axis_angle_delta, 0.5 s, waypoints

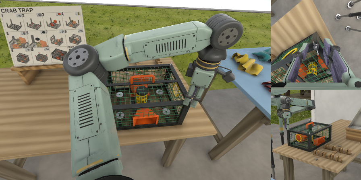R 451 -366 186, 0 0 -100, -65 76 -1, 40. Base. Head -24 44. Camera 231 -33 551, 66 -29 -69, -41 -91 0

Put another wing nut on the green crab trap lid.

position: 0.0 0.0 6.6
head: -0.1 0.0
